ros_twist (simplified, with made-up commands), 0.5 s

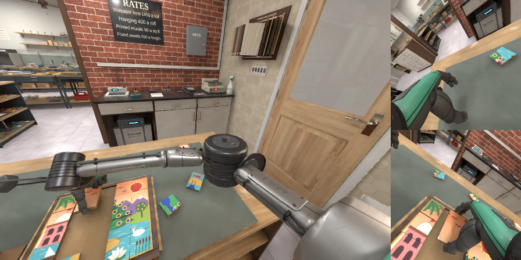R 520 173 63, -2 12 -99, 100 4 -2, 80, tips 15 0 125, 23 94 126, 6 94 125, -10 42 57, -22 41 52. L 600 479 83, -1 1 -100, -92 -38 1, 72, tips 15 -3 124, 23 -90 126, 6 -91 125, -10 -40 66, -22 -39 59. Base. Camera 147 -33 467, 82 -34 -47, -36 -93 5

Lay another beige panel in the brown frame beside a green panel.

right_twist: {linear: {x: -0.007, y: 0.027, z: -0.015}, angular: {x: 0.01, y: 0.00, z: -0.05}}
right_gripper: {position: 0.065}
right_thumb: {thumb_x: 0.000, thumb_y: 0.000, thumb_z: 0.000}
right_index: {index_x: 0.000, index_y: 0.000, index_z: 0.000}
right_middle: {middle_x: 0.000, middle_y: 0.000, middle_z: 0.000}
right_ring: {ring_x: 0.000, ring_y: 0.000, ring_z: 0.000}
right_little: {little_x: 0.000, little_y: 0.000, little_z: 0.000}
left_twist: {linear: {x: 0.000, y: 0.000, z: 0.000}, angular: {x: 0.00, y: 0.00, z: 0.00}}
left_gripper: {position: 0.072}
left_thumb: {thumb_x: 0.000, thumb_y: 0.000, thumb_z: 0.000}
left_index: {index_x: 0.000, index_y: 0.000, index_z: 0.000}
left_middle: {middle_x: 0.000, middle_y: 0.000, middle_z: 0.000}
left_ring: {ring_x: 0.000, ring_y: 0.000, ring_z: 0.000}
left_little: {little_x: 0.000, little_y: 0.000, little_z: 0.000}
cmd_vel: {linear: {x: 0.000, y: 0.000}, angular: {z: 0.000}}
